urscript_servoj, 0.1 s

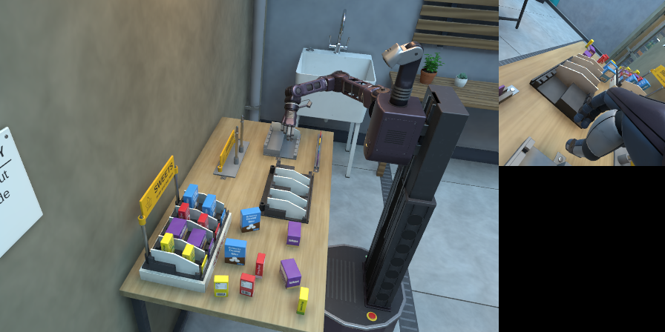R joints 76 61 -81 108 115 -61 -53, 426 -141 123, -1 8 -100, -1 100 8, 24, tips 13 21 105, 20 58 105, 5 57 105, -8 33 55, -18 33 50. Torso joints 676. Base. Camera 354 1283 965, 14 -80 -58, -98 -20 4
servoj([1.3277, 1.0685, -1.4080, 1.8824, 2.0093, -1.0689, -0.9257])
rq_move(180)
set_thumb([0.013, 0.021, 0.105])
set_index([0.020, 0.058, 0.105])
set_middle([0.005, 0.057, 0.105])
set_ring([-0.008, 0.033, 0.055])
set_little([-0.018, 0.033, 0.050])
set_torso([0.676])
set_base([0.000, 0.000, 0.0000])

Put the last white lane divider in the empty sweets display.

servoj([1.3217, 1.1488, -1.3900, 1.7247, 2.1108, -1.1904, -1.1450])
set_index([0.019, 0.058, 0.106])
set_torso([0.675])
set_base([0.000, 0.000, -0.0001])
